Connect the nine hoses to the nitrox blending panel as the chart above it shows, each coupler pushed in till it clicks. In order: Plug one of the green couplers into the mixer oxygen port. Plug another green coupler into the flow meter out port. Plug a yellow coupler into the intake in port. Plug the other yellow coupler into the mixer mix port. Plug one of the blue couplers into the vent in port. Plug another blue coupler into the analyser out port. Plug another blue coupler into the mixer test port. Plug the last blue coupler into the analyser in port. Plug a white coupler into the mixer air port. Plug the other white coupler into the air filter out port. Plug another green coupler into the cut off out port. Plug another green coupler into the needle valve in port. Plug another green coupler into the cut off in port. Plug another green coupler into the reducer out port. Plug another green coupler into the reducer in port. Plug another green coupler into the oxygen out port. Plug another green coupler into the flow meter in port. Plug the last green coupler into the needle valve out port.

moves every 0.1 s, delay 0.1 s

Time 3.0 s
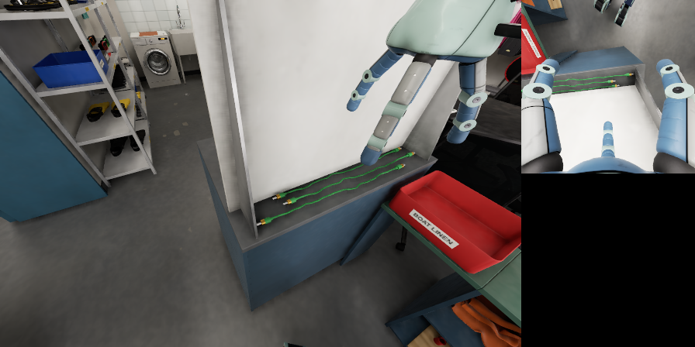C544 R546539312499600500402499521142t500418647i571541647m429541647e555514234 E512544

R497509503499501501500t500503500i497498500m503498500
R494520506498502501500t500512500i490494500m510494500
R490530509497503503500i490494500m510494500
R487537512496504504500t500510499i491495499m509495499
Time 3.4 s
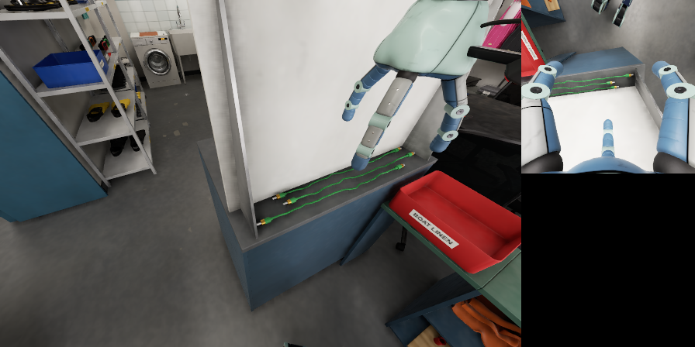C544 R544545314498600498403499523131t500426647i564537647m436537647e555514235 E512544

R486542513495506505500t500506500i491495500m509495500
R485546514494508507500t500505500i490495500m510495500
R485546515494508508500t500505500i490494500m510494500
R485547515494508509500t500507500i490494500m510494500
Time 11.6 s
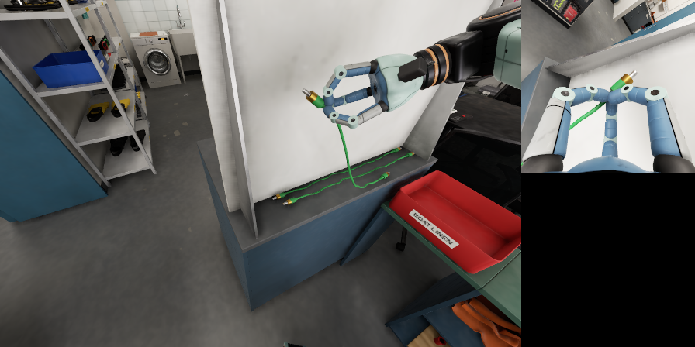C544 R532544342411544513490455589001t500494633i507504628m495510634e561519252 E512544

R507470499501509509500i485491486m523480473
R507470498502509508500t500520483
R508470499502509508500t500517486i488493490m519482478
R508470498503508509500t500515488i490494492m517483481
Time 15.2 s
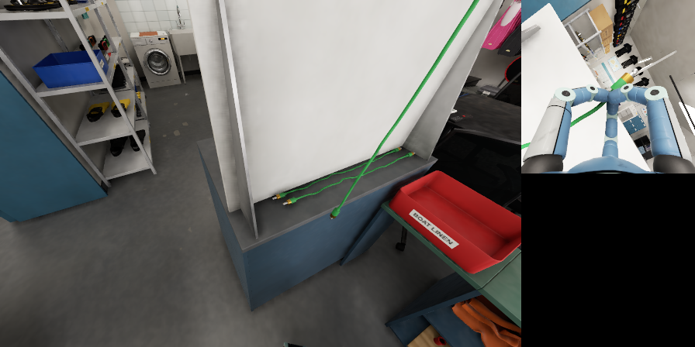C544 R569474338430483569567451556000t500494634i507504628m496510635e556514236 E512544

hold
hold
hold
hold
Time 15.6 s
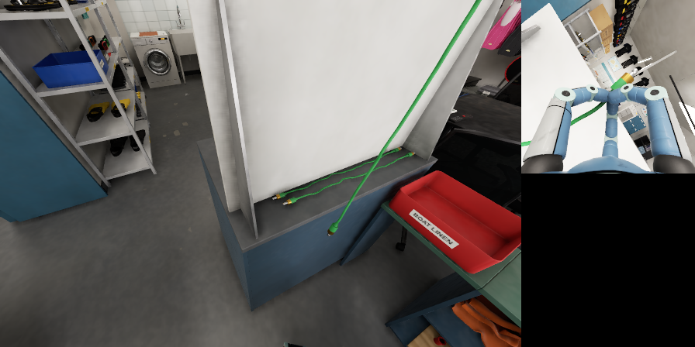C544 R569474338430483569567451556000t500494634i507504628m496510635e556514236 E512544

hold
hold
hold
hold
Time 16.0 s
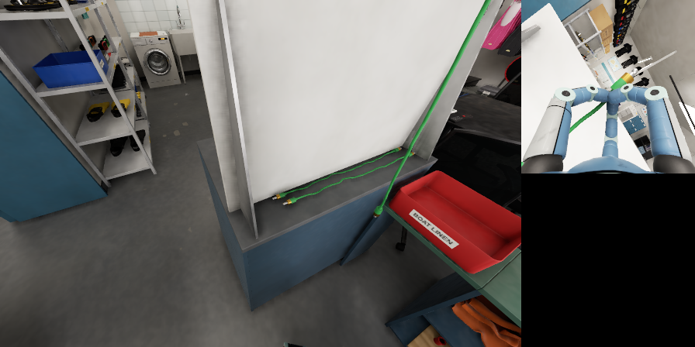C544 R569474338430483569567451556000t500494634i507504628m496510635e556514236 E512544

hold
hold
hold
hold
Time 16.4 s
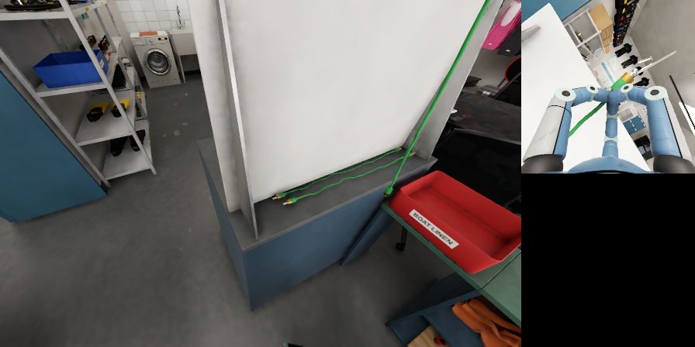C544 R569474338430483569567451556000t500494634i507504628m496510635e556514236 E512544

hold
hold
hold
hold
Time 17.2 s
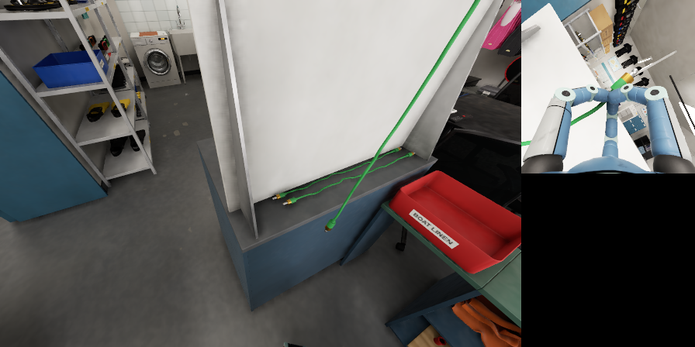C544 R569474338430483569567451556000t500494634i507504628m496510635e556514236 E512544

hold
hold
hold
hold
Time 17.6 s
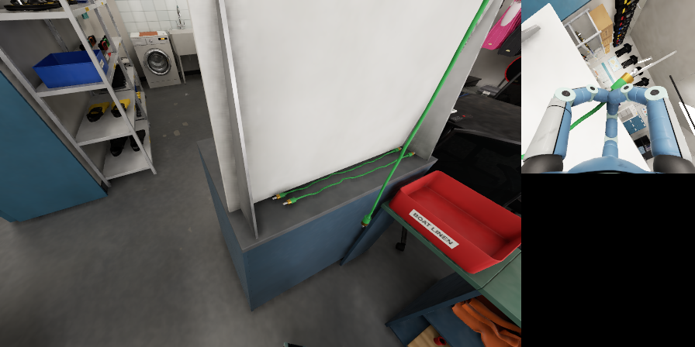C544 R569474338430483569567451556000t500494634i507504628m496510635e556514236 E512544

hold
hold
hold
hold
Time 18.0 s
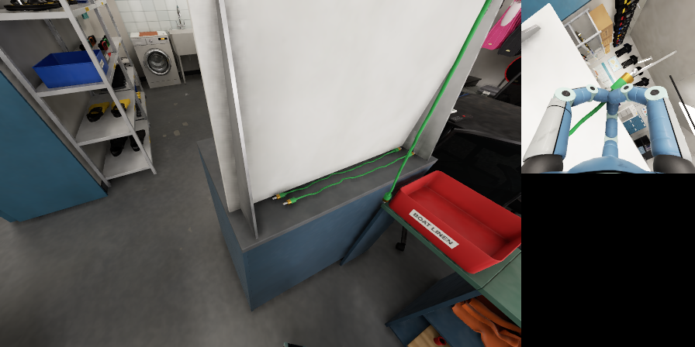C544 R569474338430483569567451556000t500494634i507504628m496510635e556514236 E512544

hold
hold
hold
hold
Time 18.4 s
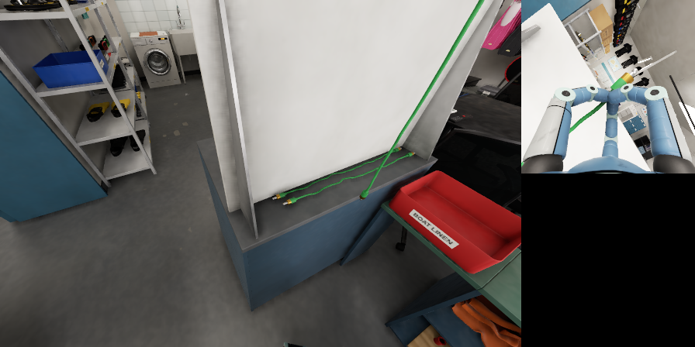C544 R569474338430483569567451556000t500494634i507504628m496510635e556514236 E512544

hold
hold
hold
hold
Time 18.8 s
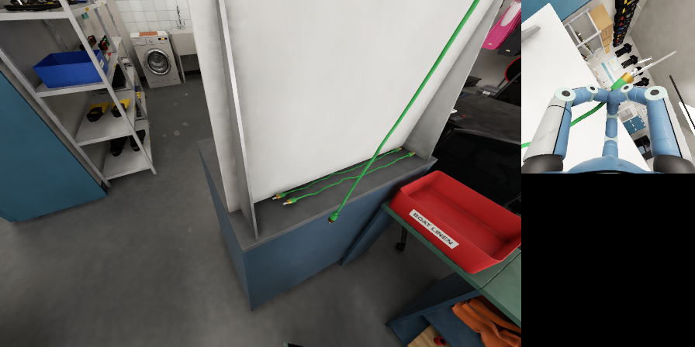C544 R569474338430483569567451556000t500494634i507504628m496510635e556514236 E512544

hold
hold
hold
hold
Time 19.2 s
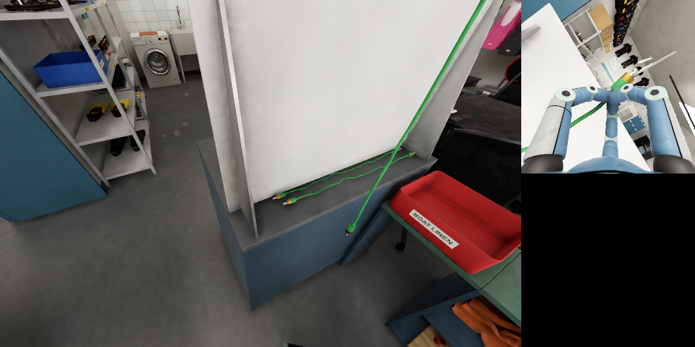C544 R569474338430483569567451556000t500494634i507504628m496510635e556514236 E512544

hold
hold
hold
hold
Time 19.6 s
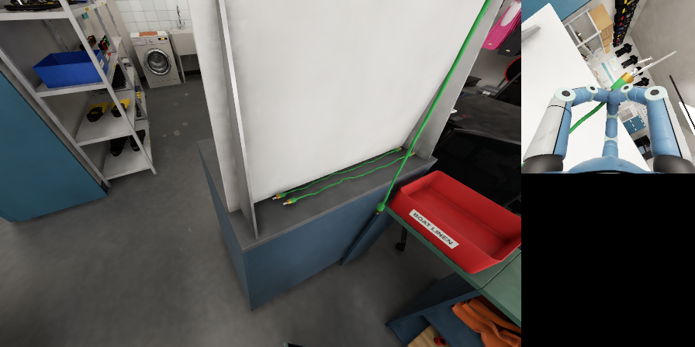C544 R569474338430483569567451556000t500494634i507504628m496510635e556514236 E512544

hold
hold
hold
hold
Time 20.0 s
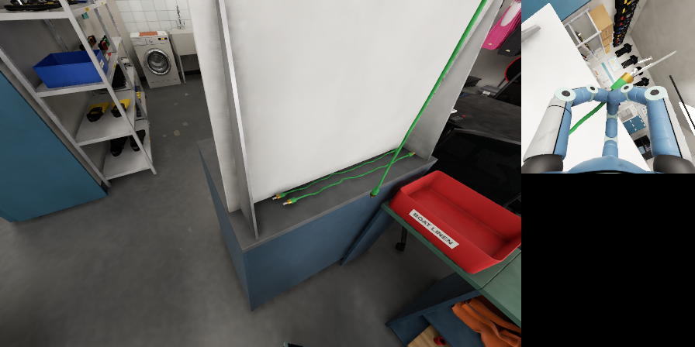C544 R569474338430483569567451556000t500494634i507504628m496510635e556514236 E512544

hold
hold
hold
hold
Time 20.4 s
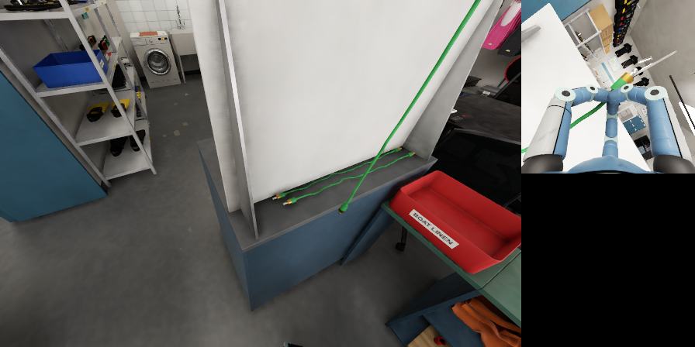C544 R569474338430483569567451556000t500494634i507504628m496510635e556514236 E512544

hold
hold
hold
hold
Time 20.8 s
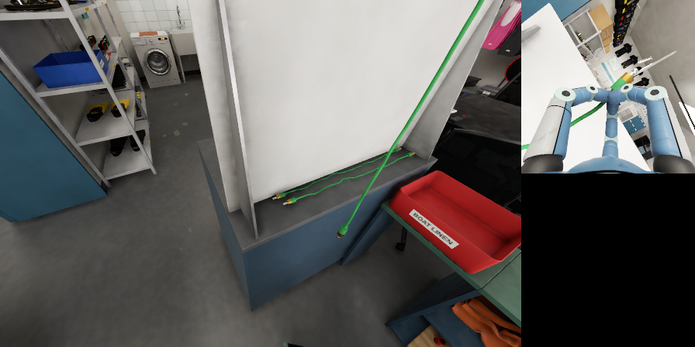C544 R569474338430483569567451556000t500494634i507504628m496510635e556514236 E512544

hold
hold
hold
hold
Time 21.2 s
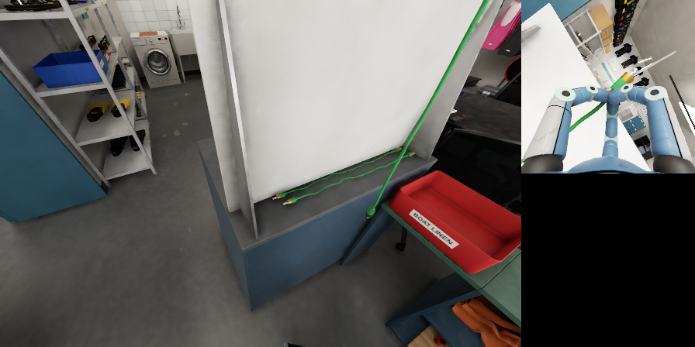C544 R569474338430483569567451556000t500494634i507504628m496510635e556514236 E512544

hold
hold
B499501499
B498503497
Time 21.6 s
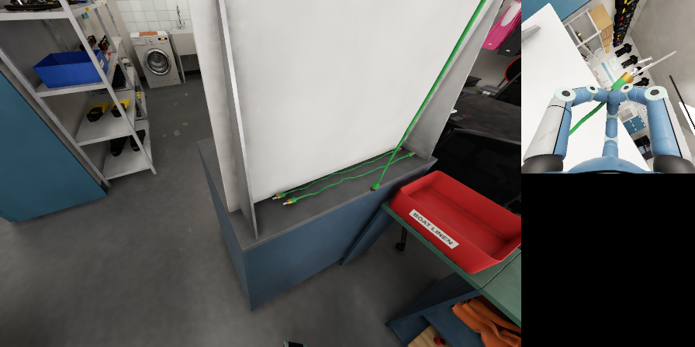C544 R569474338430483569567451556000t500494634i507504628m496510635e556514236 E512544

B497505495
B496507494
B495509492
B494511490
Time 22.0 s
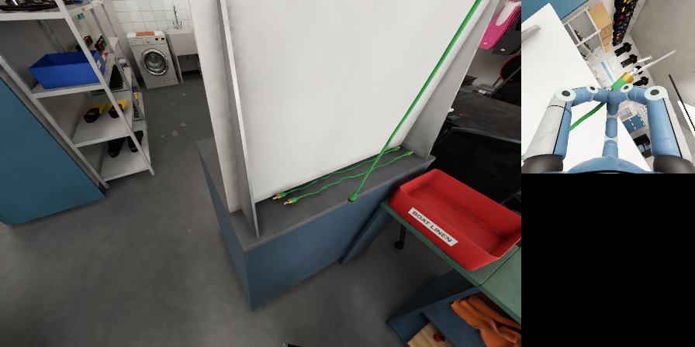C544 R569474338430483569567451556000t500494634i507504628m496510635e556514236 E512544

B492512489
B491514487
B491516486
B490518484
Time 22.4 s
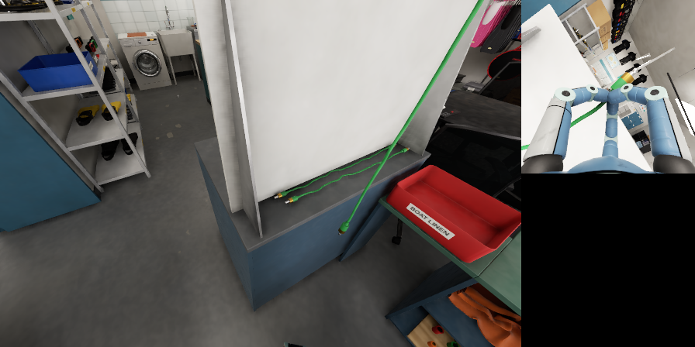C544 R569474338430483569567451556000t500494634i507504628m496510635e557514237 E512544

B489519483
B487521481
B486522479
B486524478
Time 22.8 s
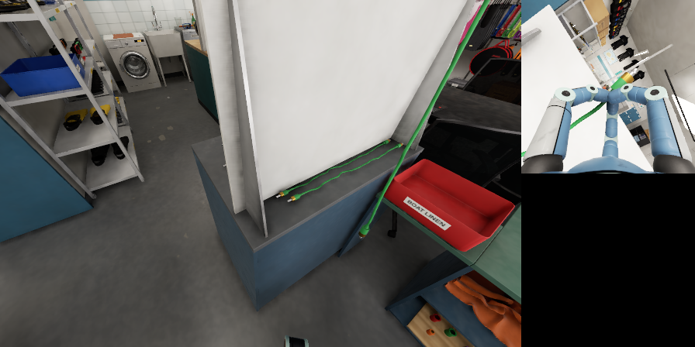C544 R569474338429483569567451556000t500494634i507504628m496510635e557514237 E512544

B485526477
B484527476
B484528474
B483530473
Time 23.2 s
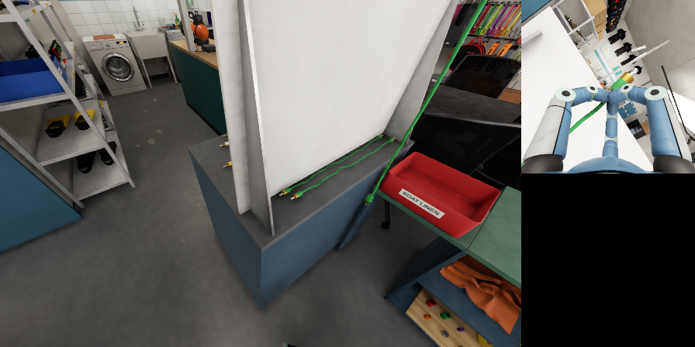C544 R569474338429483569567451556000t500494634i507504628m496510635e558514237 E512544

B482531472
B481533471
B480534469
B480535468
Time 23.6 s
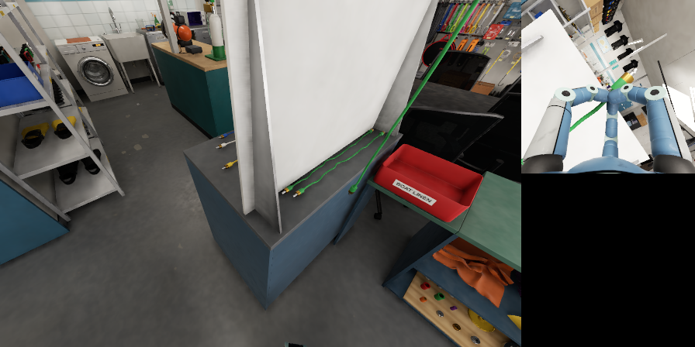C544 R569474338429483569567451556000t500494634i507504628m496510635e558514237 E512544

B479536468
B479536467
B479537466
B478538465
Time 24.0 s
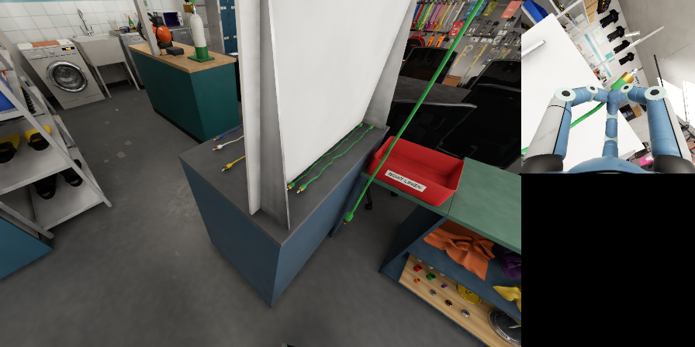C544 R569474338429483569567451556000t500494634i507504628m496510635e558514237 E512544

B478539465
B477541464
B477540464
B476541463
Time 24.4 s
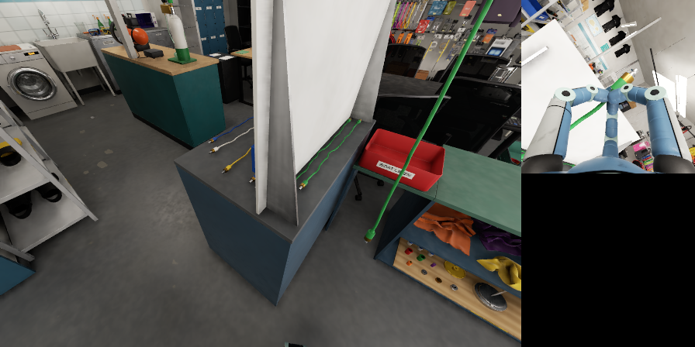C544 R569474338430483569567451556000t500494634i507504628m496510635e556514236 E512544

B477541463
B477541463
B476542462
B476542462
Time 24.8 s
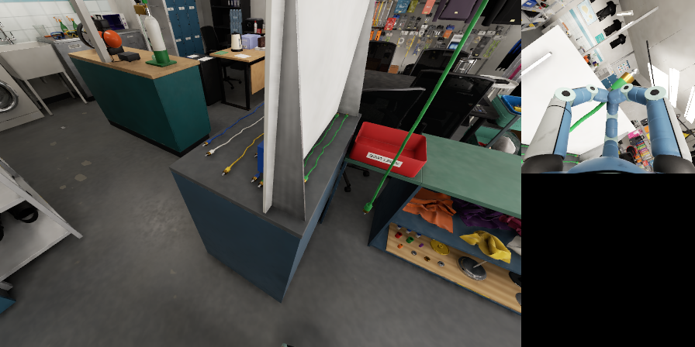C544 R569474338429483569567451556000t500494634i507504628m496510635e559514237 E512544

B476542462
B476542462
B476542463
B476542462
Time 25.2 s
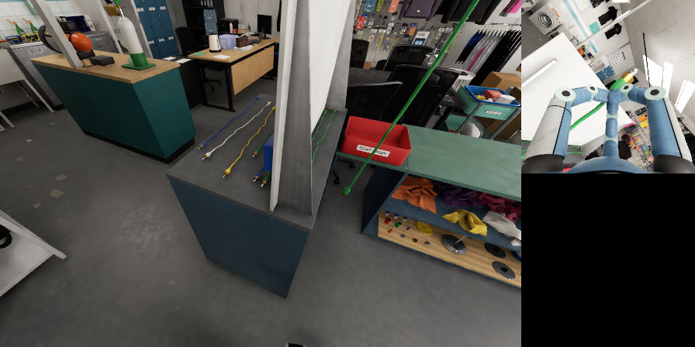C544 R569474338429483569567451556000t500494634i507504628m496510635e559514237 E512544

B477541463
B477541463
B477541463
B477539464
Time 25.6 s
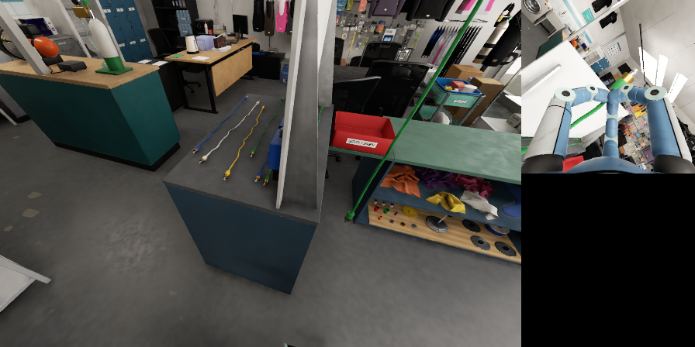C544 R569474338429483569567451556000t500494634i507504628m496510635e557514236 E512544

B477539465
B477539465
B478538466
B479537467
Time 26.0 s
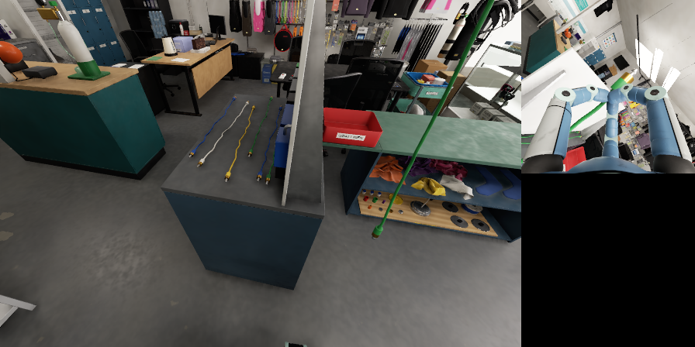C544 R569474338429483569567450556000t500494634i507504628m496510635e559514237 E512544

B480536467
B480535468
B480534469
B481533471
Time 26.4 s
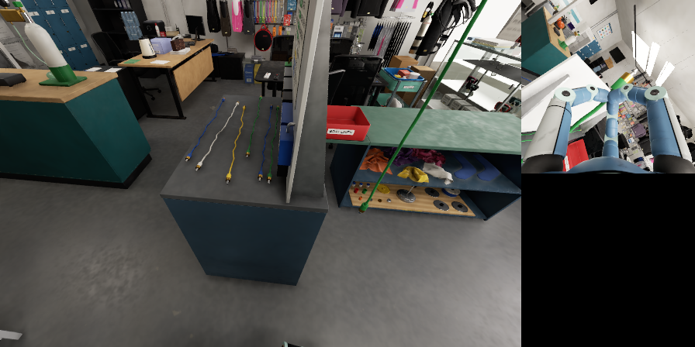C544 R569474338429483569567450556000t500494634i507504628m496510635e557514236 E512544

B481532471
B482531472
B483529473
B484528474
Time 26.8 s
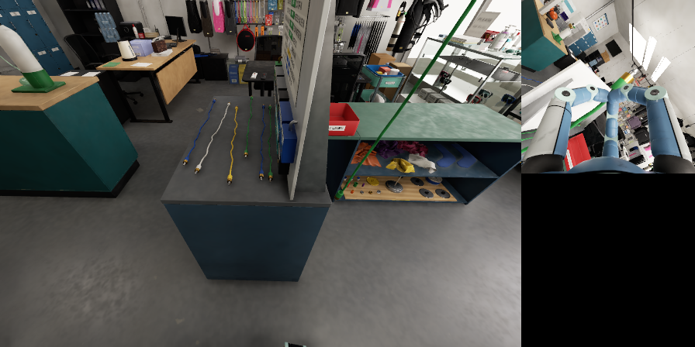C544 R569474338430483569567451556000t500494634i507504628m496510635e556514236 E512544

B485526476
B485526477
R500500500 B486524479
B487522481
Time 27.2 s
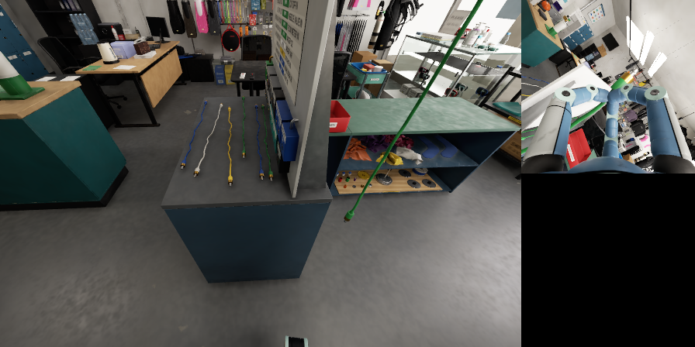C544 R569474338429483569567450556000t500494634i507504628m496510635e557514236 E512544

B488520482
B489518483
B490516485
B491515486
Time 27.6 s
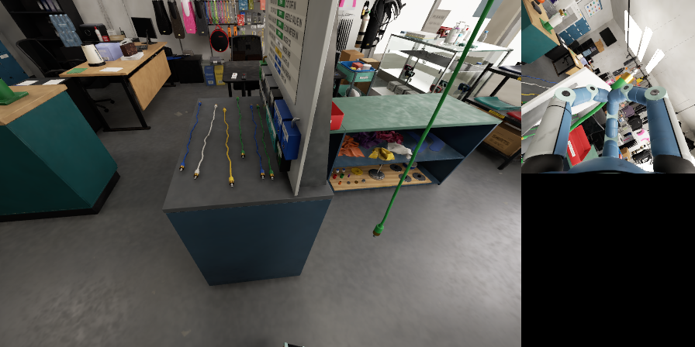C544 R569474338430483569567451556000t500494634i507504628m496510635e557514236 E512544

B492514487
B493512489
B494509491
B495508493
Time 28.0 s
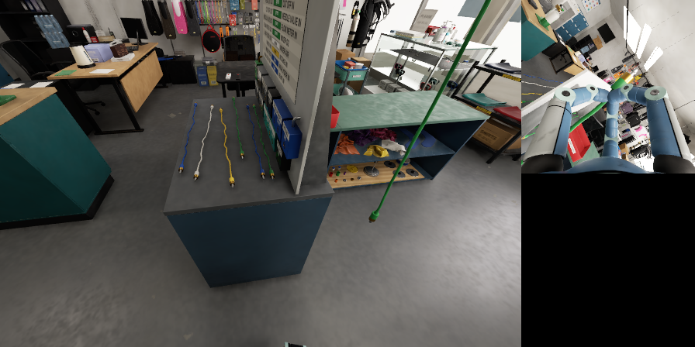C544 R569474338430483569567451556000t500494634i507504628m496510635e557514236 E512544

B496506495
B497504496
hold
B500501499
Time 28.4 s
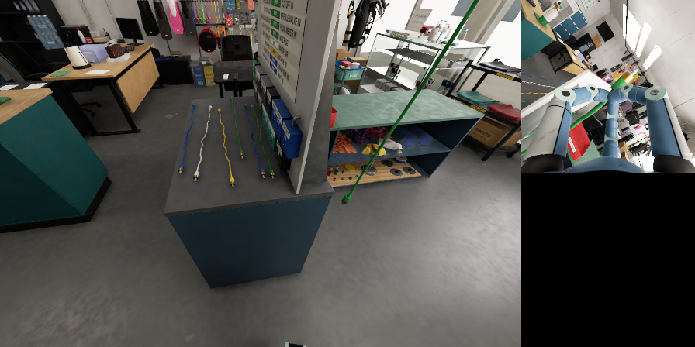C544 R569474338430483569567451556000t500494634i507504628m496510635e557514236 E512544

B499502499
B498504497
B497505495
B496507494
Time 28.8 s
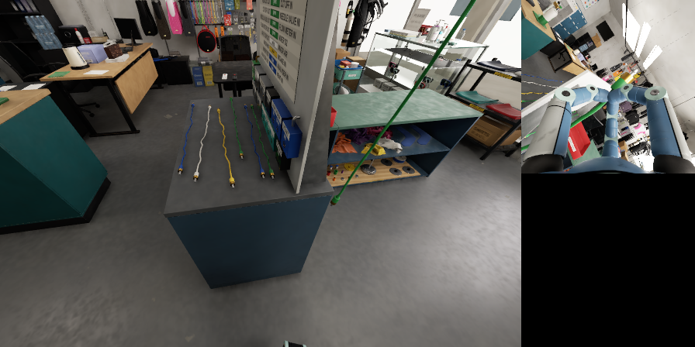C544 R569474338430483569567451556000t500494634i507504628m496510635e557514236 E512544

B494509492
B493511490
B492512489
B492514488
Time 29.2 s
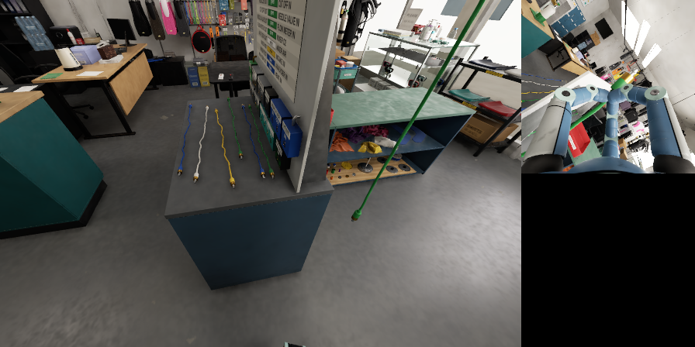C544 R569474338429483569567451556000t500494634i507504628m496510635e557514236 E512544

B491516486
B489518483
B488519482
B487521481
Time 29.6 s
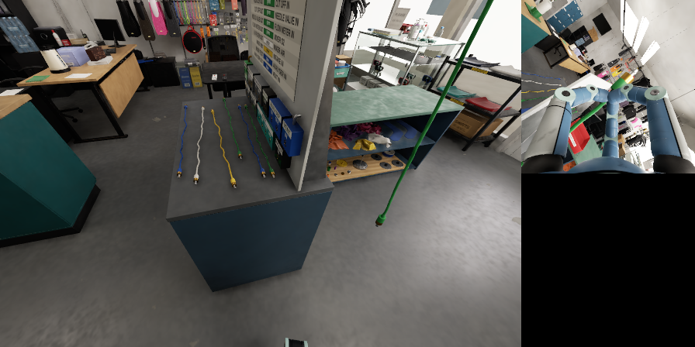C544 R569474338429483569567451556000t500494634i507504628m496510635e558514237 E512544

B487522480
B486524478
B485526477
B484527475
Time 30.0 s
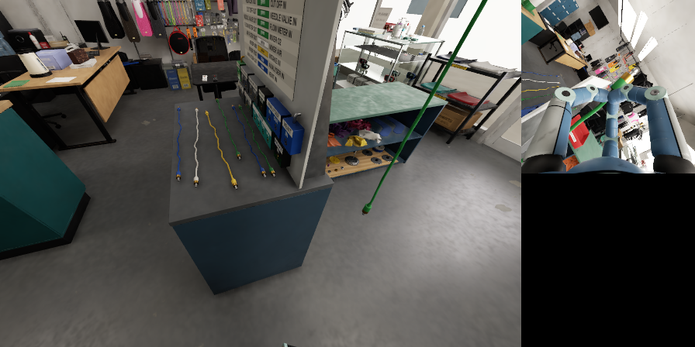C544 R569474338429483569567451556000t500494634i507504628m496510635e558514237 E512544

B483528474
B482530473
B482531472
B481533470
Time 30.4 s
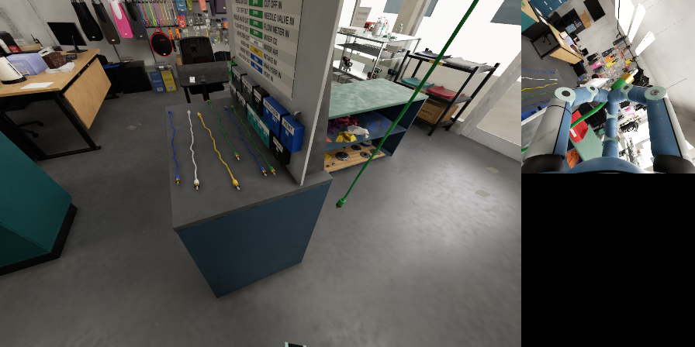C544 R569474338429483569567451556000t500494634i507504628m496510635e556514236 E512544

B480534470
B479535469
B479535468
B479536467
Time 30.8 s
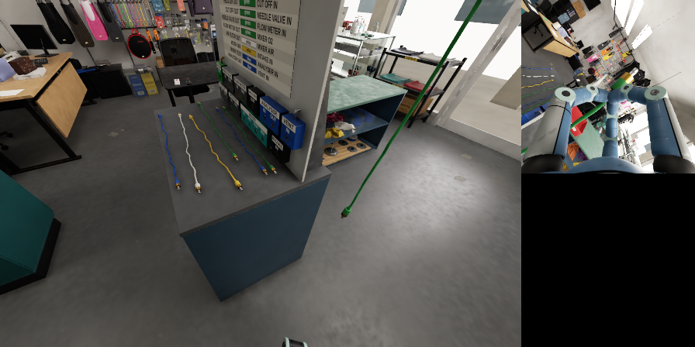C544 R569474338429483569567451556000t500494634i507504628m496510635e556514236 E512544

B479537466
B478539465
B477540464
B476540464
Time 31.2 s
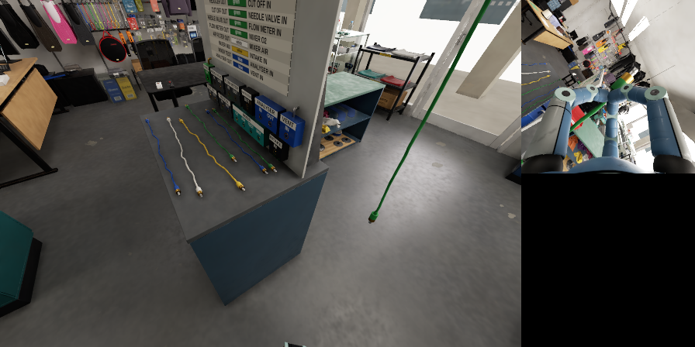C544 R569474338429483569567451556000t500494634i507504628m496510635e557514236 E512544

B476540464
B477540464
B477541463
B476542462
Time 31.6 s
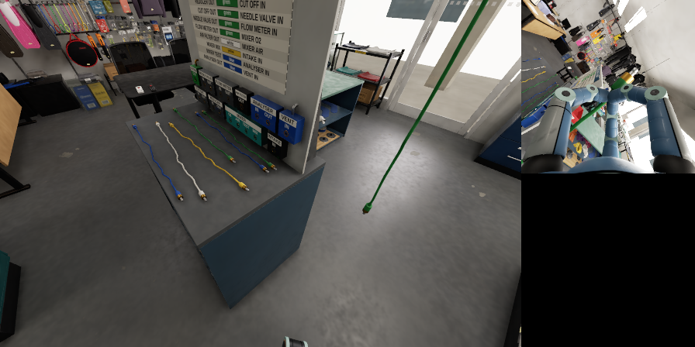C544 R569474338430483569567451556000t500494634i507504628m496510635e558514237 E512544

B475542462
B475542463
B476542462
B476542462
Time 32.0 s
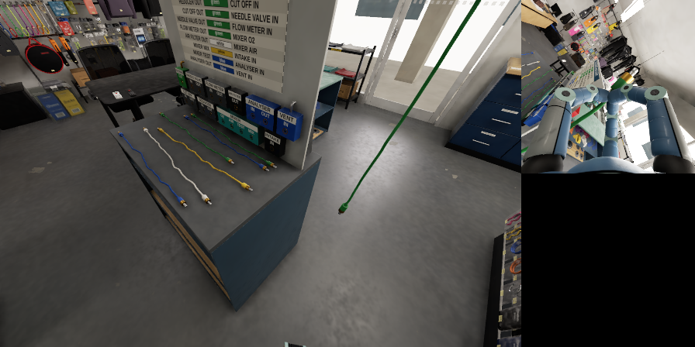C544 R569474338429483569567451556000t500494634i507504628m496510635e556514236 E512544

B476542463
B476541463
B476540463
B476541463
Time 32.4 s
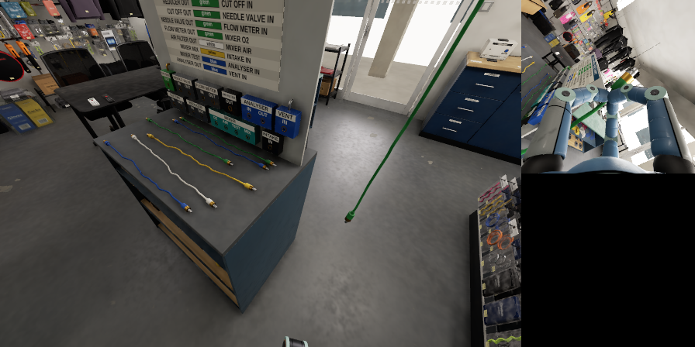C544 R569474338429483569567451556000t500494634i507504628m496510635e559514237 E512544

B477540464
B478539465
B478539465
B478538466
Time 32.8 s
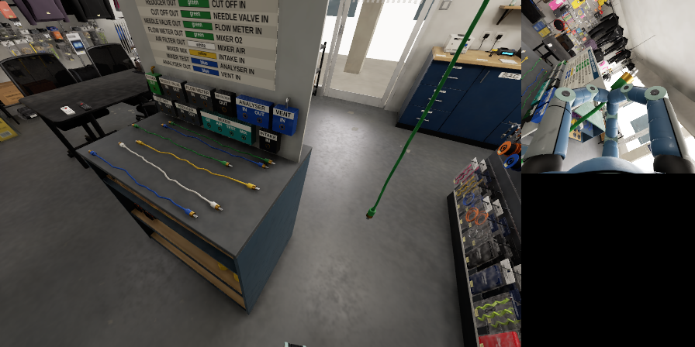C544 R569474338429483569567451556000t500494634i507504628m496510635e559514237 E512544

B478537466
B478537467
B479536468
B480535469
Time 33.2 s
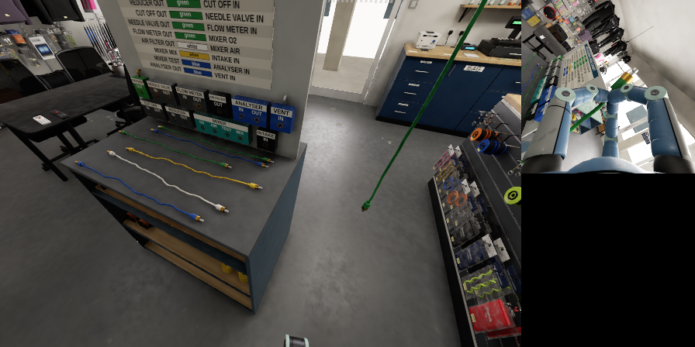C544 R569474338429483569567451556000t500494634i507504628m496510635e558514237 E512544

B480533470
B481532471
B482531472
B482530473
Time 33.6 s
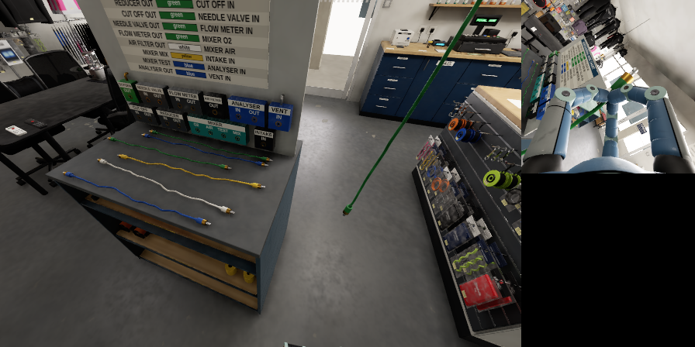C544 R569474338429483569567451556000t500494634i507504628m496510635e556514236 E512544

B483528474
B484527475
B485525477
B486524478
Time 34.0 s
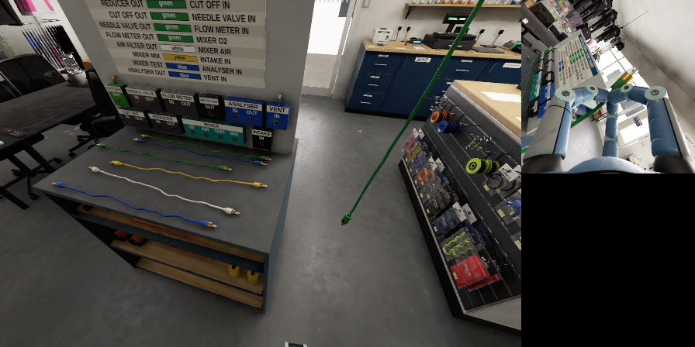C544 R569474338430483569567451556000t500494634i507504628m496510635e558514237 E512544

B487522480
B488520482
B488519483
B490517484
